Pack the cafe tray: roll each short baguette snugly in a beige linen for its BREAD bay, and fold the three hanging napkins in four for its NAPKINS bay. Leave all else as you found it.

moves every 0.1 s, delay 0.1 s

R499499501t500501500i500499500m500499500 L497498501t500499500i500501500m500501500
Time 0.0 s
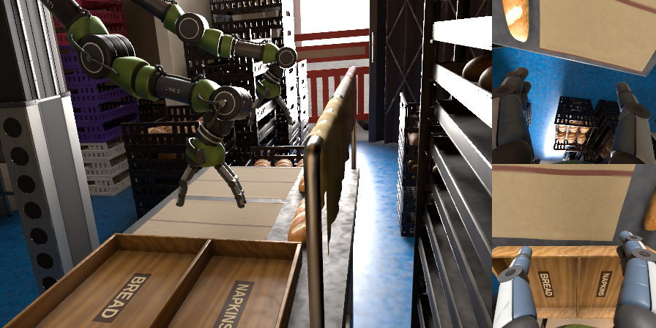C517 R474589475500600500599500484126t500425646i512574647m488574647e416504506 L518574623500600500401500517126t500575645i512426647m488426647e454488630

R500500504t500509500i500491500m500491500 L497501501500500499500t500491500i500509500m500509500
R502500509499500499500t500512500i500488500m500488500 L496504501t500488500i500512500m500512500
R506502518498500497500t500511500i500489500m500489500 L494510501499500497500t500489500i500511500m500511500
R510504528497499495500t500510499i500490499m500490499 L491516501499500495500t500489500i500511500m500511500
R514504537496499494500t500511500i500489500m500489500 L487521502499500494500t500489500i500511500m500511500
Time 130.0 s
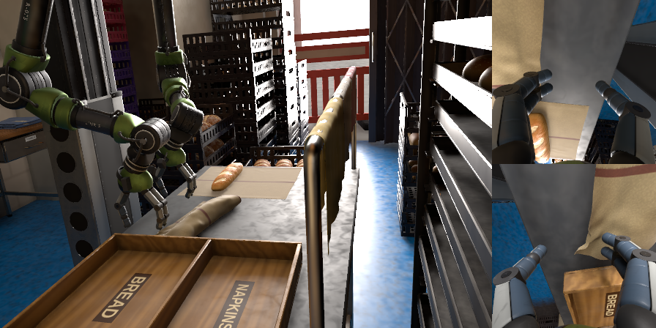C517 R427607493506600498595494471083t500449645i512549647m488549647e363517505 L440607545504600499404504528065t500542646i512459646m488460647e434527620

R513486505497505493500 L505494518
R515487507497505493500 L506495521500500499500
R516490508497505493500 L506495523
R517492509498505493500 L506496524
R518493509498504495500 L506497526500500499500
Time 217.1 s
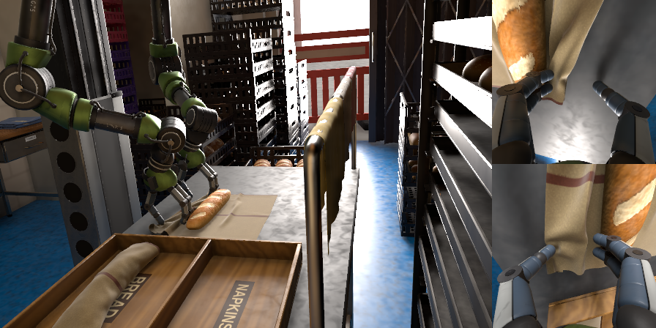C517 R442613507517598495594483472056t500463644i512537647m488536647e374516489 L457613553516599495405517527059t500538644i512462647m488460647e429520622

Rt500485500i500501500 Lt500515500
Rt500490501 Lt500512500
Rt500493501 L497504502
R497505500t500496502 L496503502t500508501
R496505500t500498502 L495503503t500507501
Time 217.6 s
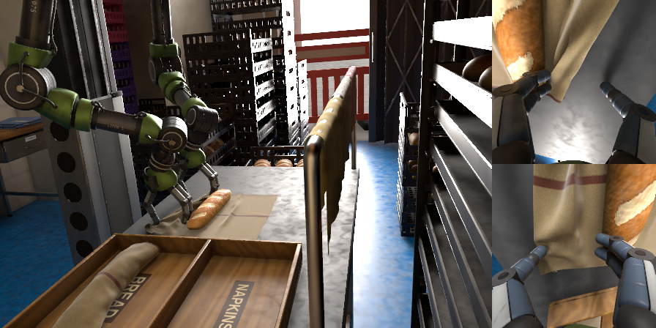C517 R442612507515599496595484472073t500450644i512540646m488539647e375517490 L456612553515599495405516527074t500549644i512458646m488458647e429520621

R496505500t500500502 L495503503t500505501
R496505500t500501502 L495503503t500504501
R496505500t500501502 L495503503t500503501
R496504500t500501502 L496503503t500503501
Rt500501501 L496503503
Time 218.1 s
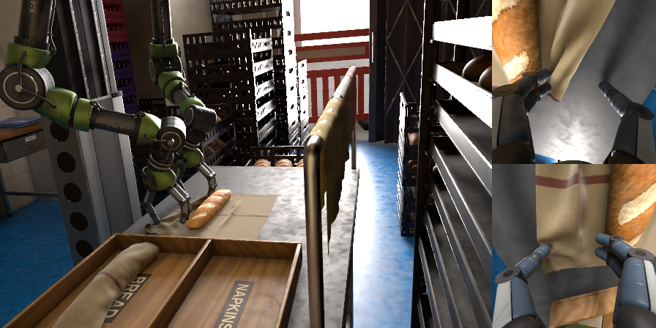C517 R441612507515599496595485472068t500454645i512540647m488539647e374516489 L455612553515599495405516527072t500547645i512458646m488458647e428520622

R497504500t500501501 L496503503t500504501
L495503503t500504501
R497504500t500501501 L495503502
R497504500 L495503502
L496502502
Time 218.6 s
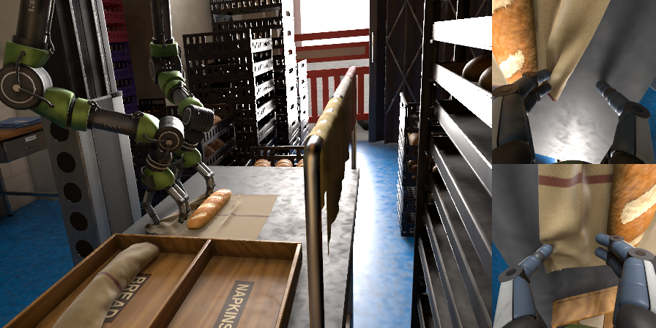C517 R440612508515599496595484472064t500459646i512540647m488539647e373516489 L453612554516599495405517527068t500543646i512458646m488458647e428520624

R498504500t500499500 L496502502
R498503500 L496502502t500506500
R497503500 L496502502
R497503500t500497500 L496502502
R497502500t500496500 L496502502t500505499
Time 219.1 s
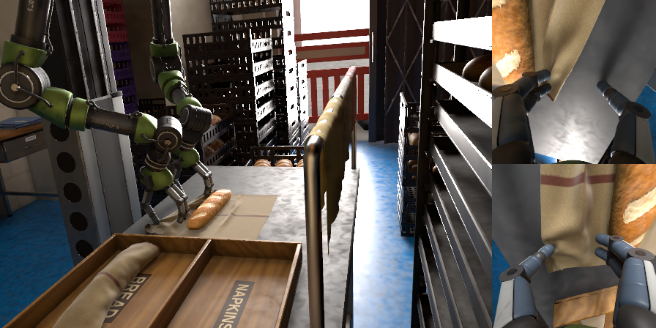C517 R440612508516599495594484472062t500461646i512540647m488539647e372516488 L452612554516599495405517527070t500544646i512458646m488458647e429520625

R497502500 L496501502
R497502500t500495500 L496501502t500504499
R497502500 L496501502t500502500
L496500501
Rt500496500 Lt500500501
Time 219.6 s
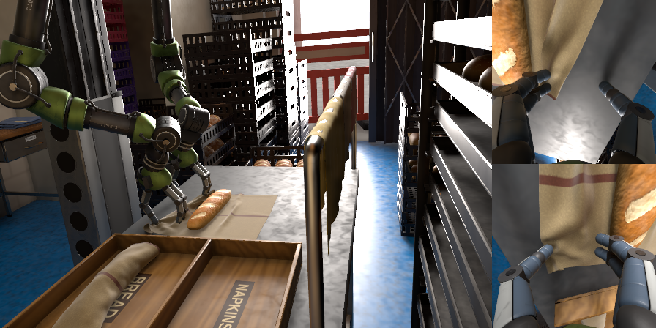C517 R439612508516599495594483472063t500459645i512540647m488539647e372515487 L451612555516599495405517527072t500547645i512458646m488458647e429519626

Rt500496500 Lt500499500
hold
Lt500498500
hold
Lt500498500
Lt500498500
hold
L498499500500502501500t500493500i500508500m500507500
Rt500498501 L496496499501506504500t500488500i500512500m500512500
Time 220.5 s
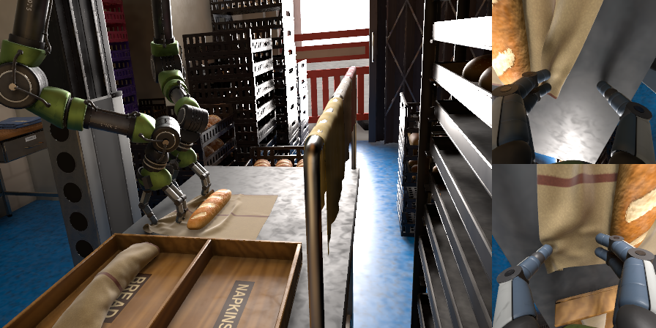C517 R439612508516599495594483472064t500458645i512540647m488539647e371515487 L450612555517598495405517527069t500544645i512458646m488458647e429519627

L493494497502510507500t500488500
L493494496504512509500t500496500i500503500m500503500
R499502500 L493496497505513510500t500498500i500502500m500503500
L493498496506514511500t500496499i500503500m500504499
L495501497506513511500t500490498i500508499m500508498
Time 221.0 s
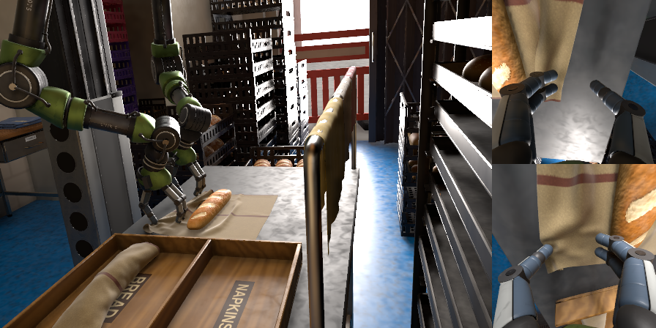C517 R439612508516599495594483472064t500459646i512540647m488539647e371515487 L447610554507600496409508540049t500533646i512468646m488467647e430520623

L498504497506510510500t500498500i500501500m500502500
L500507498506507509500t500502500m500499500
L501508499505504507500t500504501m500497501
L500507499503502505500i500499500
Rt500498500 L497504500502500503500
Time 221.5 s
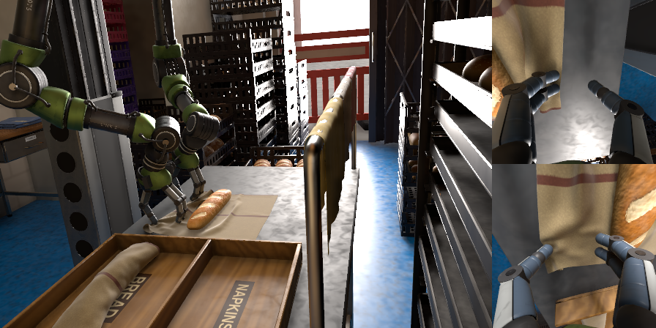C517 R439612508516599495594483472064t500459646i512540647m488539647e371515487 L446612553491600505416490553043t500530645i512470646m488471646e434522613

L495502501501498501500
L492501502500497500500
L491501503500496500500
L490501504500496500500
L489500504500495500500
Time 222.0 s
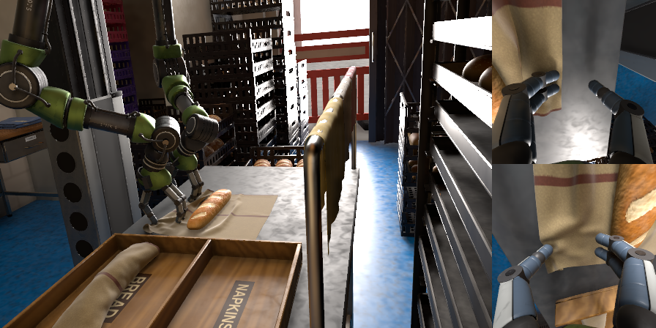C517 R439612508516599495594483472064t500459646i512540647m488539647e371515487 L444613553490599506414488551044t500531645i512470646m488470647e434522612

L488500504500495500500
L488501504500494500500
L487501504500494501500
L487500504500494501500
L488500504500494501500
